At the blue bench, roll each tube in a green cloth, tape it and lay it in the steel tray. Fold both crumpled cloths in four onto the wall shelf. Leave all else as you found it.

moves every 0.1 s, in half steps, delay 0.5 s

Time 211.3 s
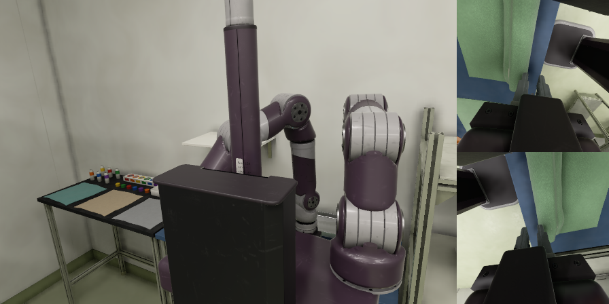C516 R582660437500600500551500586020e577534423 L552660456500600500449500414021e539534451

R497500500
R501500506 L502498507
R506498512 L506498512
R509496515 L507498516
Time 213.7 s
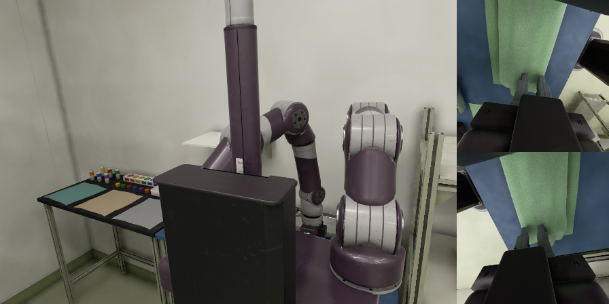C516 R591663451500600500551500586020e582540429 L560663470500600500449500414020e540539459

R499472504 L500472503
R506470512502500501500 L506470512
R512478520 L511476522
R514488527 L516486528
R516494531 L517496529
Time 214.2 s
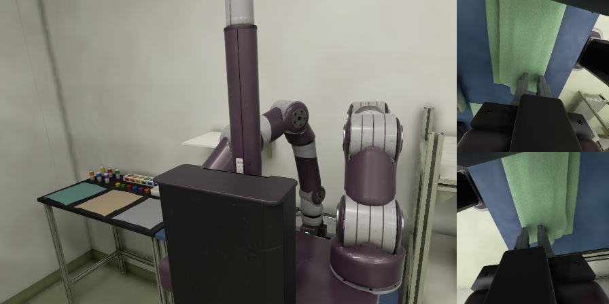C516 R591662451500600500551500586020e582539429 L560662470500600500449500414020e540539459

R518496532 L517498529
R516498525 L514498527
R512498520 L511496522
R505498509 L504498511
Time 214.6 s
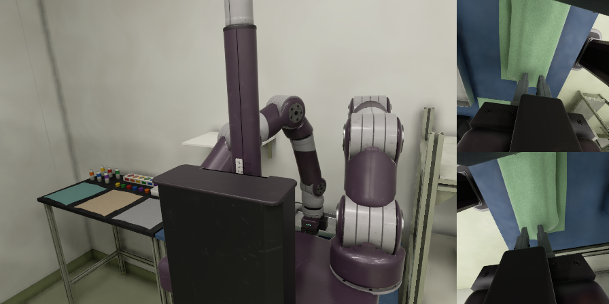C516 R593657454500600501551500586020e581535427 L562657473500600500450500414021e538535459

hold
hold
hold
hold
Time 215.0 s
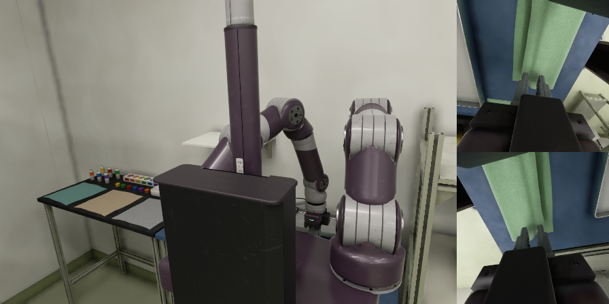C516 R597657461500600500551500586020e583538430 L566656480500600500450499414021e538538462

R493500489 L493500489
R488502480 L488502480
R484502475 L484504475
R485502477 L486504476
R490502487 L491500485
hold
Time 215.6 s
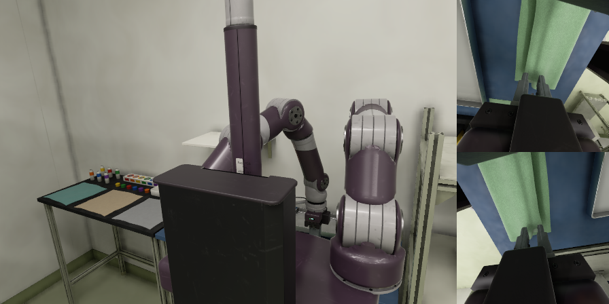C516 R597656462500600501551500586020e584538430 L566656481500600500450500414021e538538462

hold
R498498499
L497500497
R497500497 L497502497
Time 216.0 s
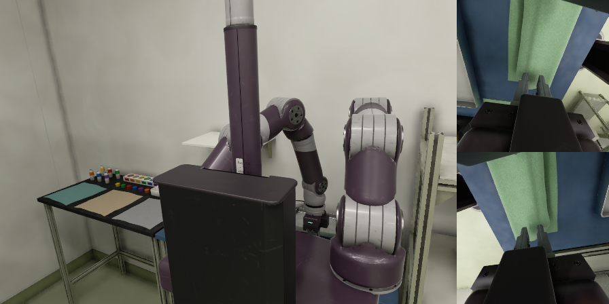C516 R594657457500600501551499586020e582537429 L564657476500600500450500414021e538537460

R498504499 L498502499
R498504499 L498504499
R498504499 L498504499
R498504499 L498504499
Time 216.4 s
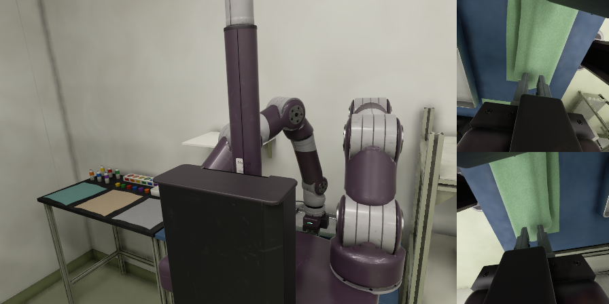C516 R594657457500600501551500586020e582537429 L564657476500600500450500414021e538537460

R498504499 L498504499
R498504499 L498504499
R498504499 L498504499
hold
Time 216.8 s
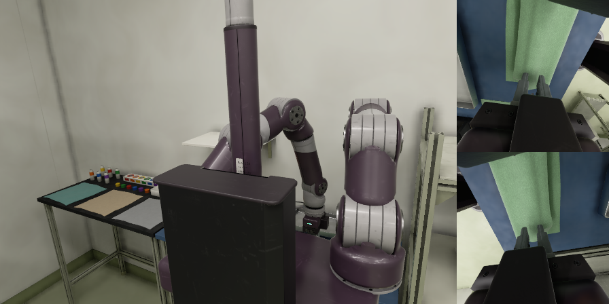C516 R594658457500600501551500586020e583537429 L563658476500600500450500414021e538537460

hold
hold
hold
hold
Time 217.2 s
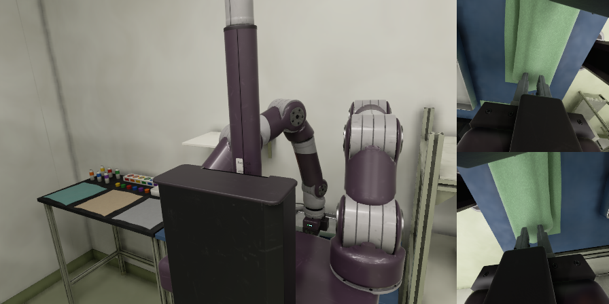C516 R594660457500600501551500586020e583539430 L563660476500600500450500414021e539538460

R498494499500500500518 L498494499500500500517
R498490499500500500534 L498492499500500500534
R497496497 L497498497
R495508496 L497506497
R497520497 L497518497
R498524499 L498524499
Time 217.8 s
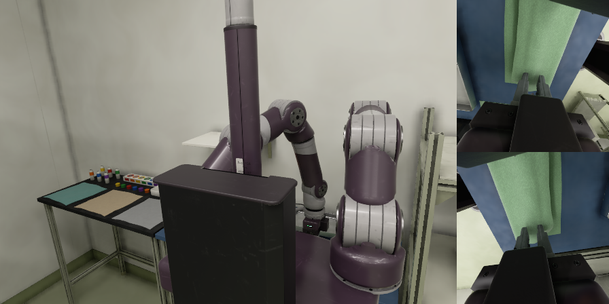C516 R594660457500600501551500586037e583538429 L563660476500600500450500414032e539538460

R498524499 L498526499
R500524497500500500497 L498524499501500498497
R498518499 L497518497
R498512499 L498512499
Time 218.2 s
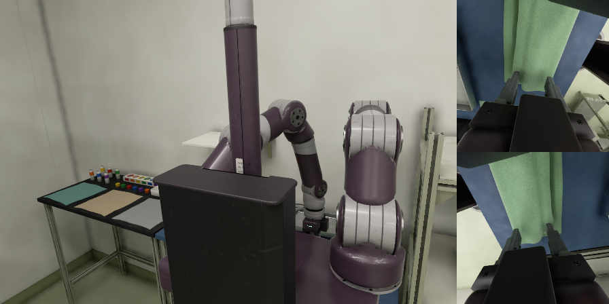C516 R594660457500600500551500586054e583539429 L563660475500600500450500414055e539539460

R498506499 L498506499
L498502499
hold
hold
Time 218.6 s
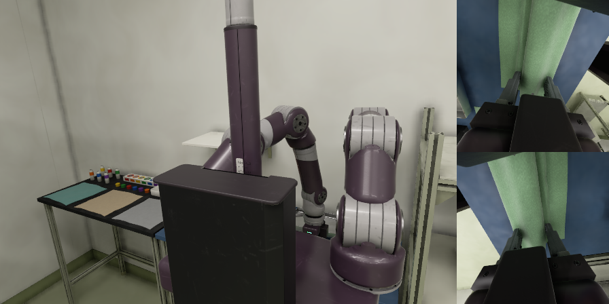C516 R594666456499600500551500586051e584543432 L563666475500600500450500414052e541543462

hold
hold
R498494499500500500497 L498494499500500500497
R498488499500500500496 L498488499
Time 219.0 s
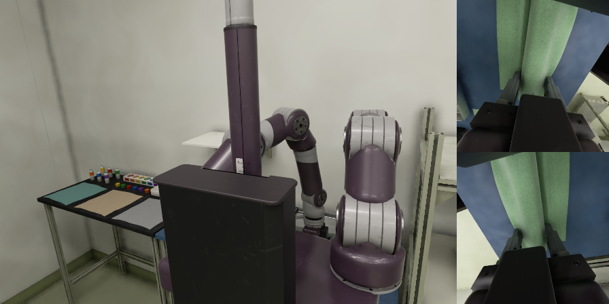C516 R594667457500600500551500586051e584545433 L563667475500600500450500414052e541545462

L498490499
R498494499500500500503
hold
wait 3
R498498499500500500497 L498498499500500500497
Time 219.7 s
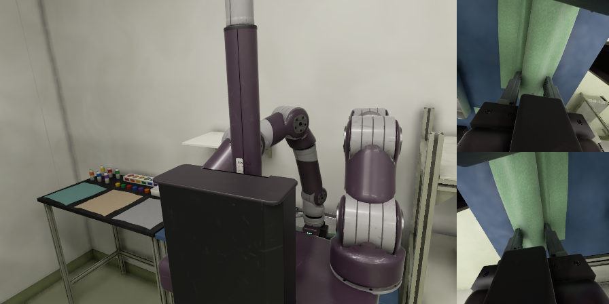C516 R594666456499600500551500586047e584543432 L563666475500600500450500414049e541543462

hold
R498500499500500500497 L498498499500500500497
hold
R498498499501500498497 L498498499500500500497
hold
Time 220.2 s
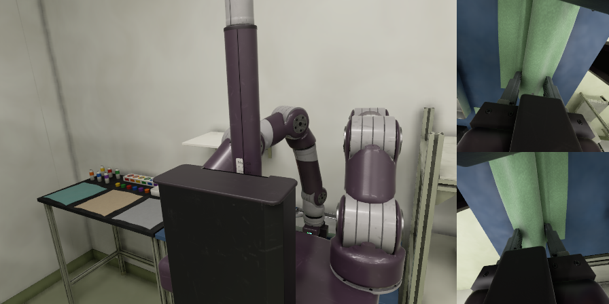C516 R594666456499600500551500586050e584543432 L563666475500600500450500414049e541543462

R498498499500500500497 L498498499500500500497
hold
R498498499500500500497
hold
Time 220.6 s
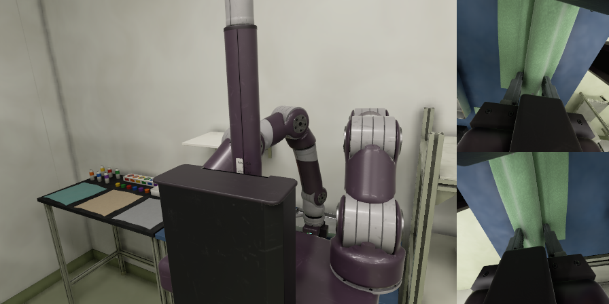C516 R594666456499600500551500586044e584544432 L563666475500600500450500414043e541543462

hold
hold
hold
hold
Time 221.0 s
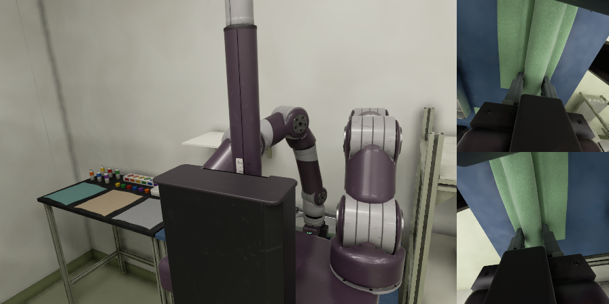C516 R594666456500600500551500586039e584543432 L563666475500600500449500414039e541543462

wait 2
R495492496493500502500 L495492496495500503500
R492484491487500507500 L493484492488500506500
R488478486480500512500 L491478485480500512500
R488476480475500516500 L489476481475498516497
R486476479471500517500 L488478477471498517500
R485478477469500519500 L486480476469500516500
R484484475469500519500 L486482476469500516500
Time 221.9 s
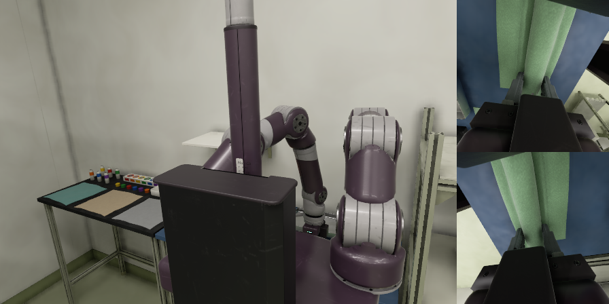C516 R593665456498600497551503586039e584543432 L563665475498600497449497414039e541543462

R483488476471500517500 L486486476471498517500
R485490480476500514500 L488490480476498514500
R490494484483500512500 L490492487482500509500
R495496491492500507497 L493496492491500505497
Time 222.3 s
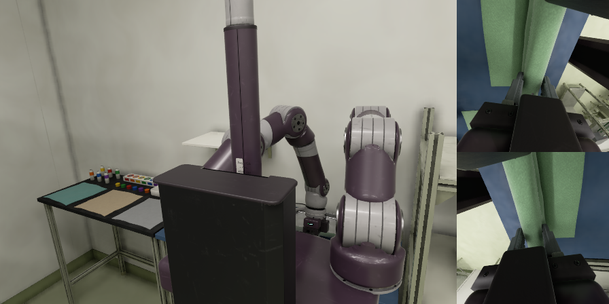C516 R591660452486596476548528583039e586543434 L560660470486596476451472417039e540544465

hold
R498498499500500500497 L497498497499500502497
hold
R498500499500500500497 L498498499500500500497
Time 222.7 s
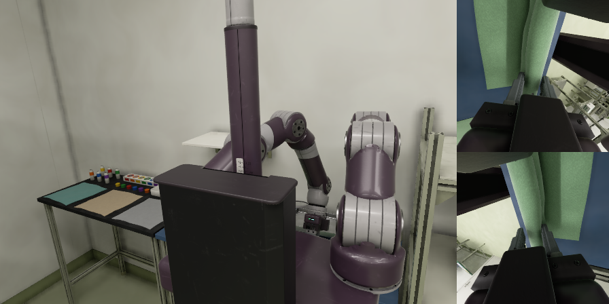C516 R588658448476588460545547576036e588547438 L558658466477589460455453424036e540548468

R498498499
R498498499500500500497 L498498499500500500497
hold
R498498499500500500497 L498498499500500500497
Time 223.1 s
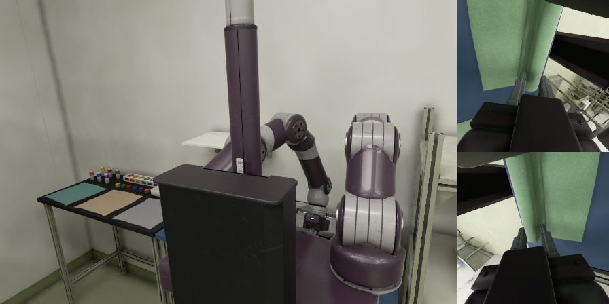C516 R588658447475588459544548576030e588548438 L558658466475587458456451425030e541549468

hold
R498498499500500500497 L498500499500500500497
hold
R498498499501500498497 L498498499500500500497
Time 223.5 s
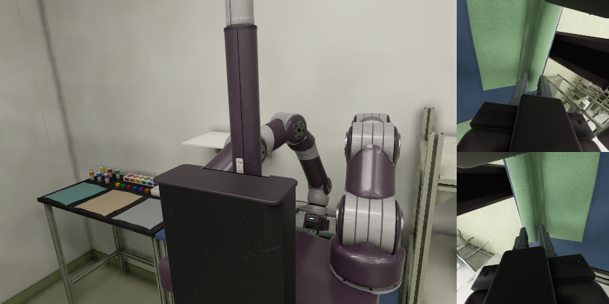C516 R588658447475587459544548576024e588548438 L558658466475587458456451425024e541549468

hold
R498498499500500500497 L498498499501500498497
hold
R498500499500500500497 L498498499500500500497
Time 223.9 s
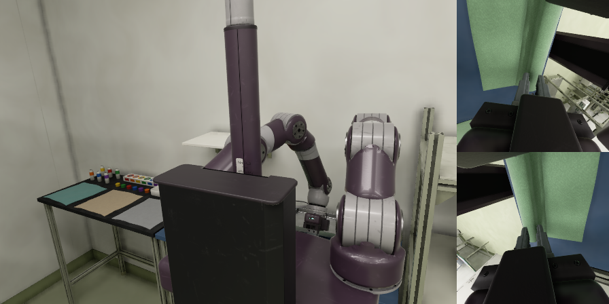C516 R588658447475587459544549576018e588548438 L558658466475587458456451425018e541549468

hold
R498498499500500500497 L498498499500500500497
hold
R497498500500500500506 L497498500500500500507
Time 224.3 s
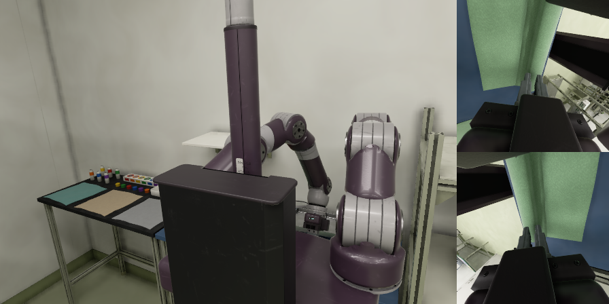C516 R588658447475588459544548576012e588548438 L558658466475588458456452424012e541549468

R502496507505500497500 L502498507505500497500
R506494515512500492507 L506496515512500492508
R511494524520500488500 L511494524520500488500
R515496533525500484507 L516496534525500484507
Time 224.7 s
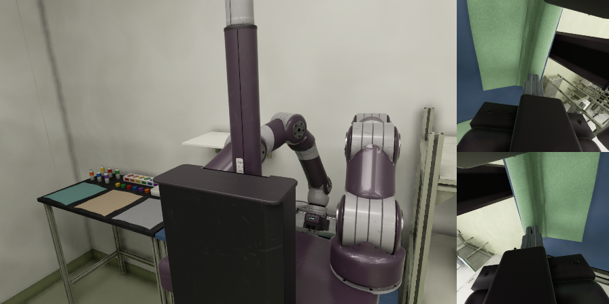C516 R588658447475588459544548576001e588548438 L558658466475587458456451424000e541549468

R518500535528500481500 L518500538529500483500
R521504535528500481506 L518504538531500484506
R521510535529500483500 L519512533531500484500
R519516533529500483503 L519518531529500483503
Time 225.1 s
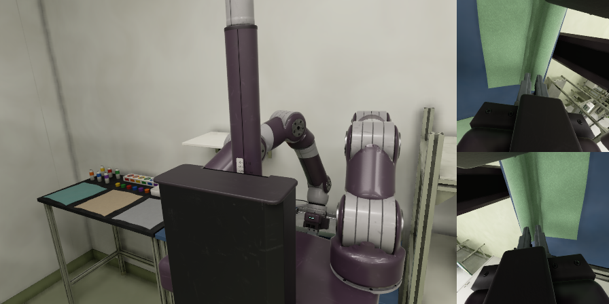C516 R589657450478591464546542578012e587546437 L559657468479591463454457422012e540547468

R516518525525500484500 L514516527525500484500
R511514519519500489500 L511514519519500489500
R505508509511500493500 L505508509511500493500
hold
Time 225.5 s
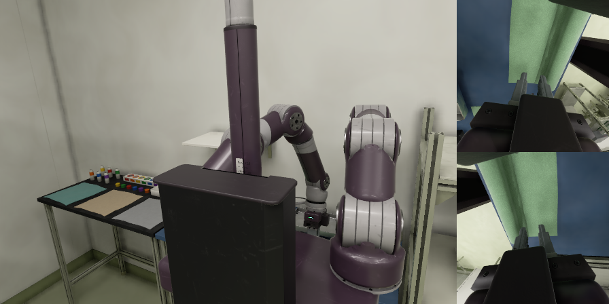C516 R594658457490598483550520585025e585542434 L563658476490598483451480415025e539542466

R498498499
hold
hold
hold
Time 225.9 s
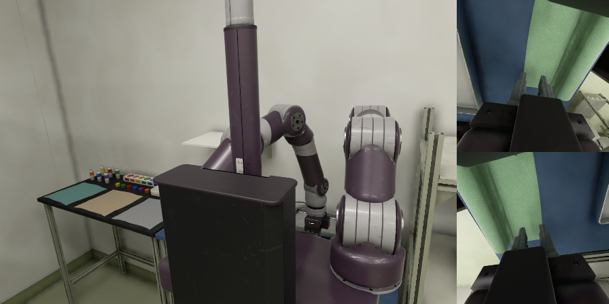C516 R597662463499600499550501586028e585542433 L566662482499600499449499414028e539542464

R499508502 L498510499
R499520502 L498520499
R500526500 L500524500
R500522500 L500522500
R500512500 L498514499
hold
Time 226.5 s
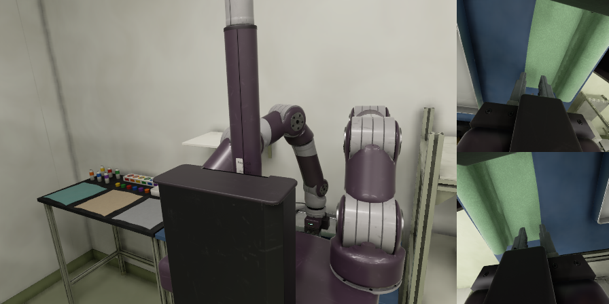C516 R597662463500600500550500586028e584542433 L566662482500600500449500414028e539542464

hold
hold
hold
R498500499
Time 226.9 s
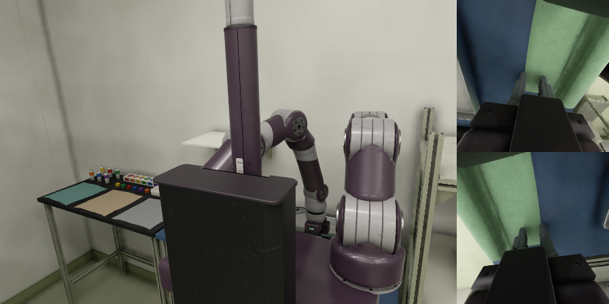C516 R597667463500600500550500586028e585546435 L566667482500600500449500414028e541546465

R498502499 L498502499
R498504499 L498504499
R498504499 L498504499
R498504499 L498504499
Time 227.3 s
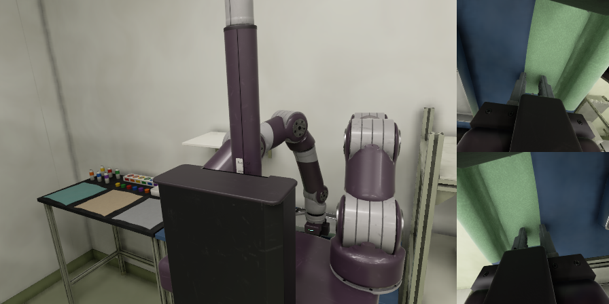C516 R597667463500600500550500586028e585547435 L566668482500600500449500414028e541547465

R498504499 L498504499
R498504499500500500496 L498506499500500500496
hold
R498504499500500500497 L498504499500500500496
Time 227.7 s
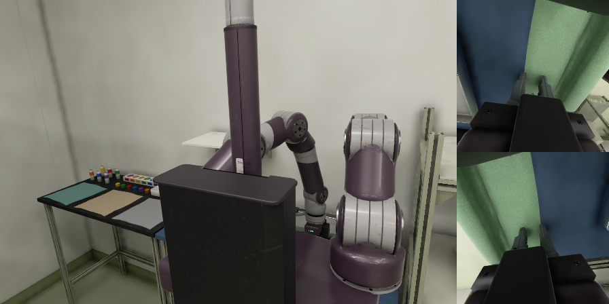C516 R597668463500600500550500586028e585547435 L566668482500600500449500414028e541547465

hold
hold
R498502499
R498502499500500500496 L498504499500500500496
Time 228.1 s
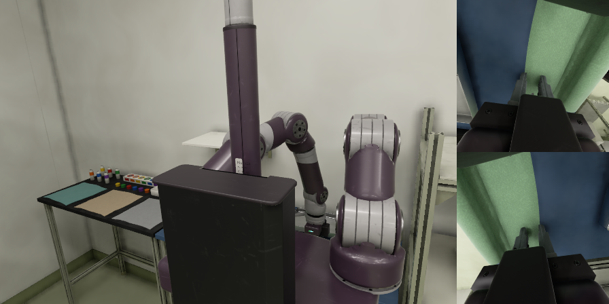C516 R597669463500600500550500586024e586548436 L566668482500600500449500414024e541548465

hold
R498504499 L497504497500500500497
hold
R498504499500500500496 L497502497499500502496
R498502499
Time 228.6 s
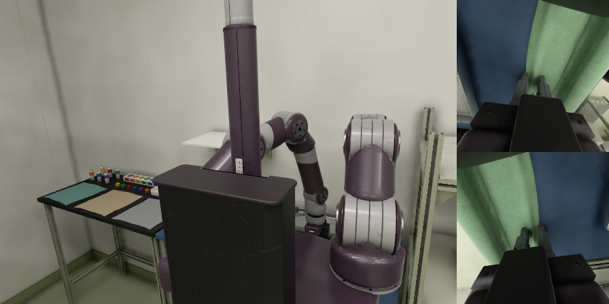C516 R597669463500600500550500586017e585548436 L567668482500600500449500414019e541548465

R498502499500500500497 L498504499
hold
R498504499500500500497 L498504499500500500497
hold
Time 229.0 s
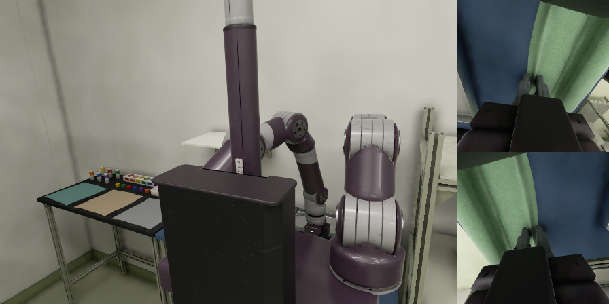C516 R597669463500600500550500586014e585548436 L566668482500600501449501414012e541548465

R498504499500500500503
hold
hold
R498502499
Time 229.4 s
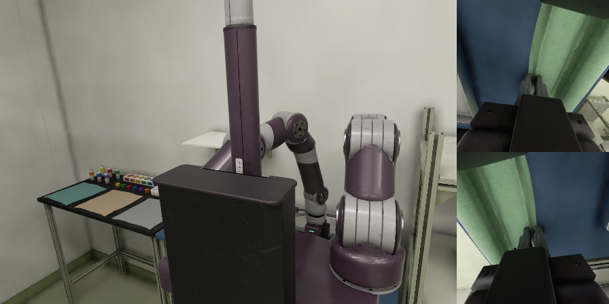C516 R597669463500600500551500586006e585548436 L567668482500600500449500414008e541548465

hold
R498504499
hold
hold
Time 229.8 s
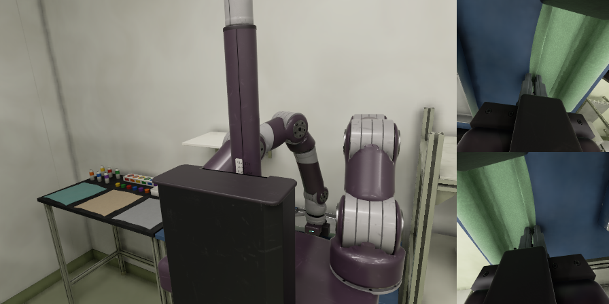C516 R597669463500600500551500586008e585548436 L567668482500600500449500414008e541548465

hold
R498502499
hold
R498504499
hold
hold
hold
hold
hold
R498502499
hold
R498504499
hold
hold
hold
hold
hold
hold
R498502499
hold
R498504499
hold
hold
hold
hold
hold
hold
hold
R498502499
hold
R498504499
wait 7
R498502499
hold
R498504499500500500497 L497504497500500500497
hold
hold
R498504499500500500497 L497504500500502500497
hold
hold
R498502499500500500505 L498506499500500500505
hold
